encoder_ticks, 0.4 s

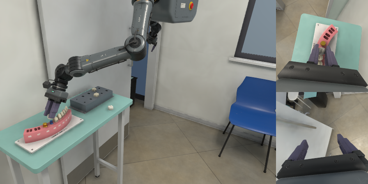R joints 85 35 -126 132 -84 -58 76, 360 -243 253, 51 -19 -84, -77 -54 -35, 94. L joints -33 30 44 79 -23 -57 -86, 121 778 114, -10 52 -85, 98 19 0, 23. Torso joints 687. Base. Camera -683 1121 618, 57 -70 -42, -76 -65 6
3013,2452,612,3552,1097,1388,2918,94,1674,2389,2545,2942,1788,1396,1072,23,687,0,0,2048

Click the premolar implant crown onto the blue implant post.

3013,2451,612,3552,1097,1388,2918,94,1681,2398,2511,2905,1818,1423,1071,0,687,0,0,2048
